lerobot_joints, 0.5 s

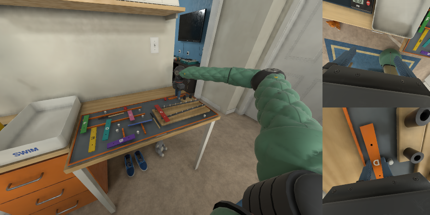R joints 101 59 -107 86 -84 83 -66, 847 -503 782, 0 0 -100, -100 -3 0, 27. L joints 154 72 -131 114 114 -103 37, 590 484 1071, 0 0 -100, 0 -100 0, 110. Torso joints 448. Base. Head -24 34. Camera 141 -35 1226, 76 -33 -56, -40 -92 0
{"right_j1.pos": 101.2, "right_j2.pos": 58.8, "right_j3.pos": -106.5, "right_j4.pos": 85.8, "right_j5.pos": -83.8, "right_j6.pos": 83.3, "right_j7.pos": -65.9, "right_grip.pos": 25, "left_j1.pos": 154.0, "left_j2.pos": 72.4, "left_j3.pos": -130.8, "left_j4.pos": 113.5, "left_j5.pos": 113.6, "left_j6.pos": -102.6, "left_j7.pos": 37.2, "left_grip.pos": 100, "t1.pos": 448.1, "forward.pos": 0.0, "left.pos": 0.0, "turn_left.pos": 0.0, "pan.pos": -23.7, "tilt.pos": 33.8}

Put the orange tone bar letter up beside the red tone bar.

{"right_j1.pos": 102.8, "right_j2.pos": 58.8, "right_j3.pos": -105.9, "right_j4.pos": 85.9, "right_j5.pos": -83.2, "right_j6.pos": 85.3, "right_j7.pos": -65.7, "right_grip.pos": 0, "left_j1.pos": 153.9, "left_j2.pos": 72.5, "left_j3.pos": -130.8, "left_j4.pos": 113.6, "left_j5.pos": 113.5, "left_j6.pos": -102.6, "left_j7.pos": 37.3, "left_grip.pos": 100, "t1.pos": 449.0, "forward.pos": 0.0, "left.pos": 0.2, "turn_left.pos": 0.0, "pan.pos": -23.7, "tilt.pos": 33.8}
